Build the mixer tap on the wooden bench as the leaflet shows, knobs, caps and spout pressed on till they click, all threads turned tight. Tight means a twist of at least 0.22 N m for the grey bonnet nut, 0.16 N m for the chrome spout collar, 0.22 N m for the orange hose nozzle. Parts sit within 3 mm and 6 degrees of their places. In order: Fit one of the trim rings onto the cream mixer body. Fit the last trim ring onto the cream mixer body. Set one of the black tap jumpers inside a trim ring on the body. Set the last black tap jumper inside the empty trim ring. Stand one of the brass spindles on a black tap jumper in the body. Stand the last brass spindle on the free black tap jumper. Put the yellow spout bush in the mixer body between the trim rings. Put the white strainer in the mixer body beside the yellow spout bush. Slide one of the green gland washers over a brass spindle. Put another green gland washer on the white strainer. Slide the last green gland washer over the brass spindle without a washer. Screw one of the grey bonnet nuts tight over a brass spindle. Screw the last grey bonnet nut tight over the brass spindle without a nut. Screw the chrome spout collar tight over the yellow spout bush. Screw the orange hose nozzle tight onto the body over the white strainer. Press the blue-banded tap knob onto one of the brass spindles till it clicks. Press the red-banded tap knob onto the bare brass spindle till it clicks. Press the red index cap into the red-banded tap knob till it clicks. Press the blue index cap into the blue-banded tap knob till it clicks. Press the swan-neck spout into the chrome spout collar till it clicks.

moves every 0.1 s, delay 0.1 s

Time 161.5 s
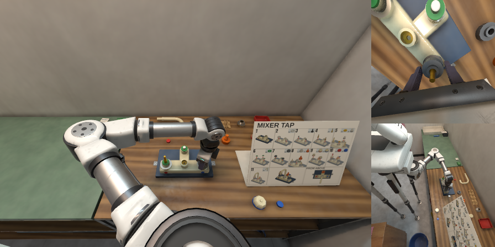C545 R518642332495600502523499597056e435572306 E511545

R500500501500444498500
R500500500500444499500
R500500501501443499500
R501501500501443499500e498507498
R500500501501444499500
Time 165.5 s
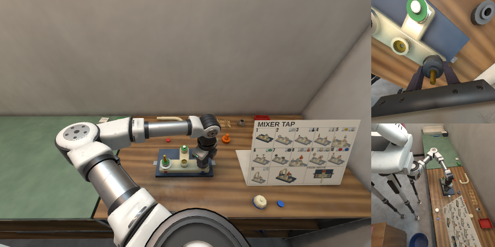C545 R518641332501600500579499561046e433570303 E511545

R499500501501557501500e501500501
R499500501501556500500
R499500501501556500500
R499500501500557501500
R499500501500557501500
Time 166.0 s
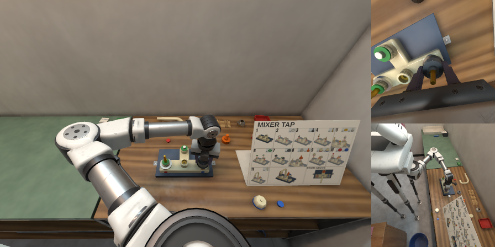C545 R518641332500600500593500463046e433570303 E511545

R499500501500557500500
R499500501500553500510
R499500501500534500500
R500500501500513500500
hold
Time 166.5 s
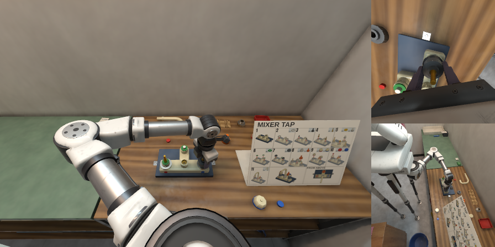C545 R517641332501600501545500411056e433569303 E511545

R500500500
hold
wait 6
R500500499500477500500e500503500
R500500499501454500500
R500501500501444500500
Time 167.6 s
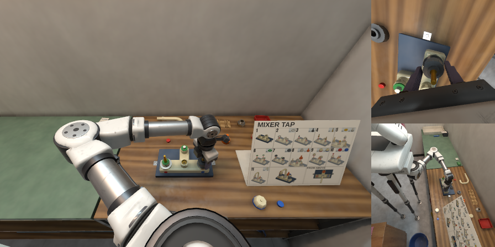C545 R517641332501600501564500423056e433569303 E511545

R500501500500444500500e501504501
R501500500500443500500
R501500500500443499500
R500500500500443499500
R500500500500444500500e499504500
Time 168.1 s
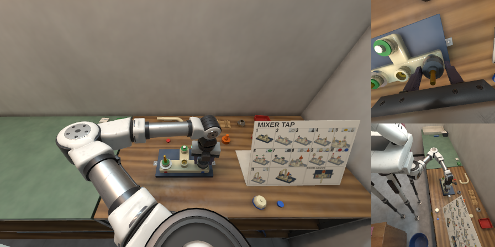C545 R518642331501600501599499516056e433571303 E511545

R500500500500444500500
R500500500500443500500
R500500500500443500500
R500500500500443500500
R500500500501443500500e500505500
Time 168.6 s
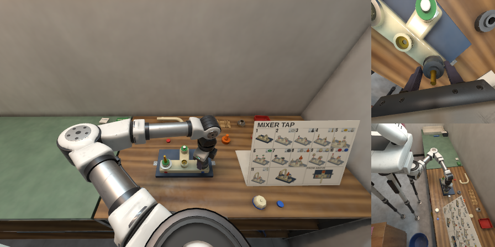C545 R518642331500600500537499593056e433572304 E511545

R500500500501443500500
R500500500500444499500
R500500500500444499500
R500500500500443500500
R500500499500443500500e500504500
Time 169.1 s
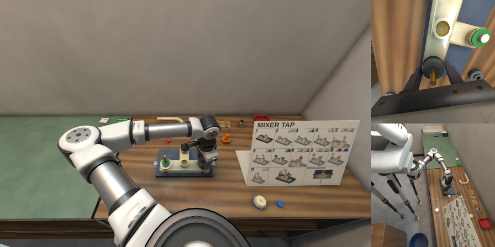C545 R518642332501600501438500579056e433574303 E511545

R500500500500443500500
R500500500501444500500
R501500500501444500500
R501500500500443500500e500507501
R500500500500443499500
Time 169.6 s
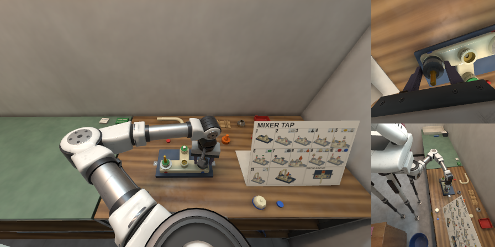C545 R518642331500600501401500487056e433576303 E511545

R500500500500443499500
R500500500500443500500
R500500500500444500460
R500500500500444500460e501507500
R500500500500447500460
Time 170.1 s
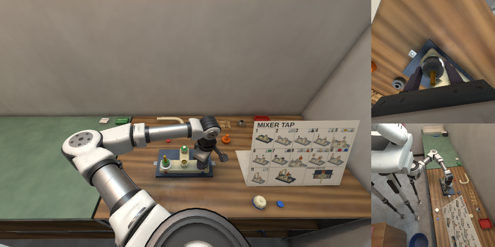C545 R518642331501600501461501408056e432579303 E511545

R500500500500466500500
R499501499500487500490
R499501499500498500490
R499501499500504500490
R499501499500524500500
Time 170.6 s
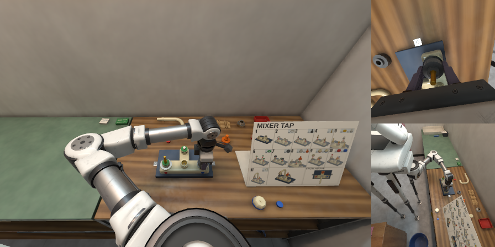C545 R518643332501600501501501400046e432581303 E511545

R499501499500545501500
R499501499500556501500
R499501500500558501500e499498500
R499501500500558501500
R499501500500558501500
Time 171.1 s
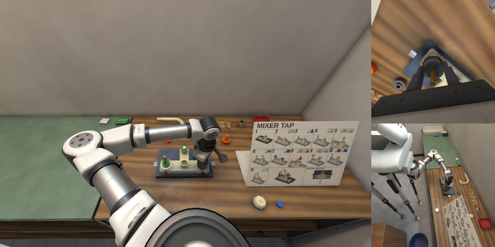C545 R518642332501600501426501432046e432578303 E511545

R499501500500558501500
R499501500500557501500
R500501500500557501500
R500501500500557501500e500497501
R500501500500557501500
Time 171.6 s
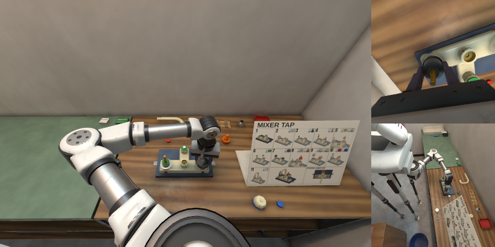C545 R518642331501600500405501530046e432575303 E511545

R500501500500557501500
R500501500501557501500
R500501500501557501500e501498501
R500501500501557501500
R500501500501557501500
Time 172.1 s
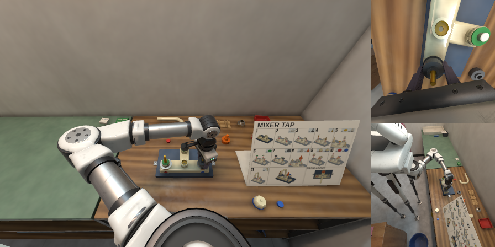C545 R518642332501600500478500598046e433573303 E511545

R500501500501557501500
R500501499501557500500
R501501499501557500500e500499500
R500500499500557500500
R500500499500557500500
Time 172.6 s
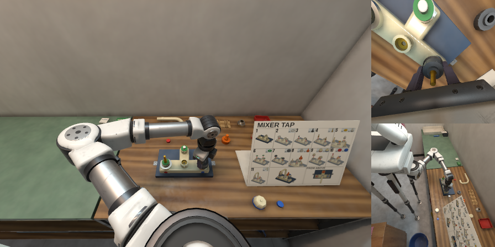C545 R517642332500600500566499575046e433572303 E511545

R500500499500557500500e500500499
R500500499500557500500
R500500499500557500500
R500500499500557500500
R500500499500557500500
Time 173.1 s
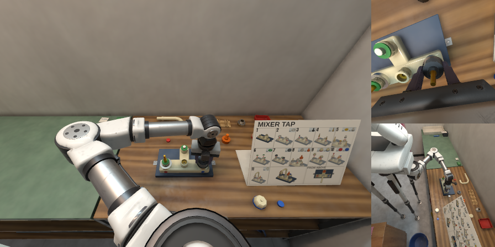C545 R518641332501600501596500471046e433569303 E511545

R500500499500557501500
R499500499500554501510
R499500499500534501500
R499500499500513501500
hold
